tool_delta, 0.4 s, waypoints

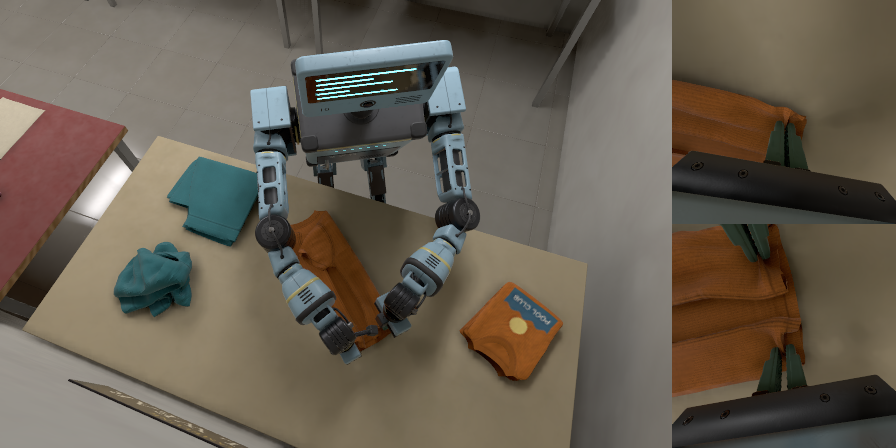R 2 1222 223, 13 99 7, 47 0 -88, 8. L 113 1222 282, -12 99 -6, 47 0 -88, 2. Base. Camera 1239, -3 89 45, 100 3 0

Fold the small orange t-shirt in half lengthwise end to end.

R499500504501500501501 L501500505501500500501 B500500500
